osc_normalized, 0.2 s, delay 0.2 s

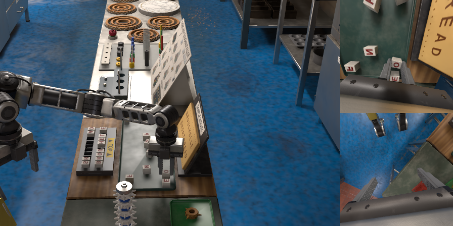R 404 -2 230, 0 0 -100, 0 100 0, 110. L 523 471 33, 0 1 -100, 85 53 1, 25. Base. Camera 1329 -547 1020, -53 68 -51, 78 62 2

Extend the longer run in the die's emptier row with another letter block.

[0.000, 0.000, 0.000, 0.000, 0.000, 0.000, -1.00, -0.071, -0.030, 0.099, -0.012, 0.003, 0.013, 1.00, 0.000, 0.000, 0.000]
